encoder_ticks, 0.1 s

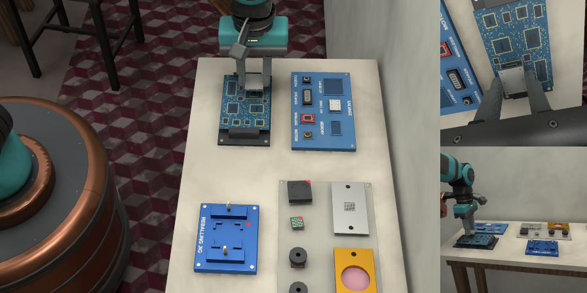R joints -21 4 107 0 69 -94, 634 225 55, 0 0 -100, -91 -42 0, 31. Camera 990 -457 799, -34 54 -77, 87 49 -5
1804,2089,3264,2048,2835,984,31

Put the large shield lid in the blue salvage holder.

1803,2093,3259,2048,2836,985,0
